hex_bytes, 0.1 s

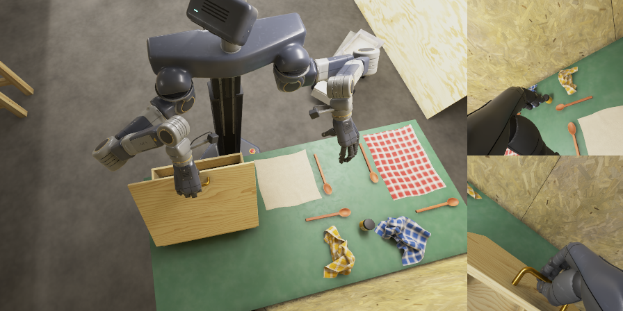R -126 817 231, 0 100 5, 22 5 -97, 0, tips 15 41 123, 20 52 125, 5 51 125, -12 52 122, -28 52 109. L 363 838 385, 0 100 0, -45 0 89, 96, tips 15 12 123, 21 -106 124, 4 -106 125, -13 -107 122, -28 -104 102. Base. Camera 2060, 0 92 39, 100 0 0

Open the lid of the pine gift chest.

7FF7FB7FF800800800FF38008008008008008008008008008008008008008008008008057FE800800800000800800800800800800800800800800800800800800800800800800
